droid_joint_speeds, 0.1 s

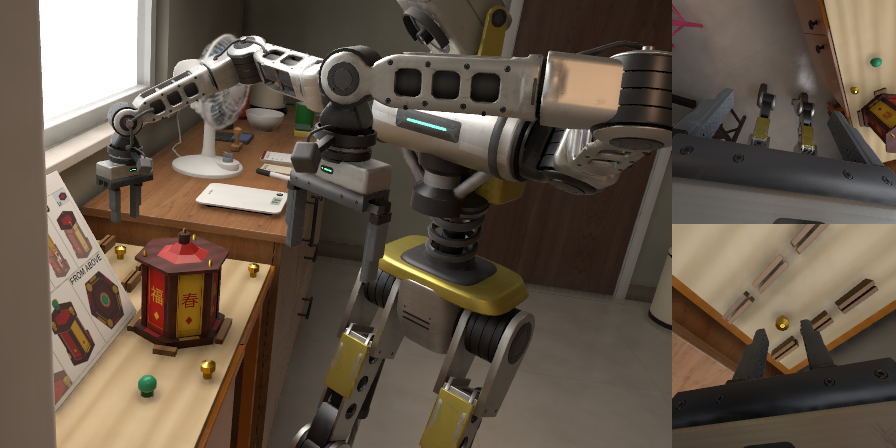R joints 66 100 -96 82 -81 62 -119, 251 -626 852, 0 1 -100, 99 14 0, 39. L joints 117 29 -105 102 -67 84 -112, 416 89 1073, 0 0 -100, 0 -100 0, 110. Torso joints 431. Base. Camera 960 534 1373, -73 -59 -35, -66 74 12

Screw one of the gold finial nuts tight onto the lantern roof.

[-0.20, -0.28, -0.31, -0.43, 0.32, -0.45, -0.72, 0.65, 0.00, 0.01, 0.00, 0.01, 0.00, 0.00, 0.00, 0.00, 0.000, 0.000, 0.000, 0.00]
